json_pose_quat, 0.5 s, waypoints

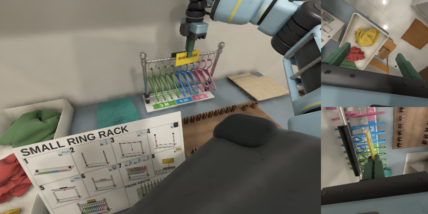R 539 -468 307, 0 1 -100, -97 23 0, 3. L 314 443 461, 0 0 -100, 0 100 0, 110. Base. Head -37 47. Camera 188 -49 539, 54 -41 -73, -61 -80 0
{"right": {"position": [0.539, -0.468, 0.307], "rotation": [0.003, -0.621, 0.784, 0.003], "gripper": 0.003}, "left": {"position": [0.314, 0.443, 0.461], "rotation": [0.002, 0.000, 1.000, 0.001], "gripper": 0.110}, "base": [0.000, 0.000, 0.000], "head": [-0.651, 0.819]}

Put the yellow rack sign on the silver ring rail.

{"right": {"position": [0.586, -0.496, 0.348], "rotation": [0.001, -0.576, 0.817, 0.000], "gripper": 0.000}}
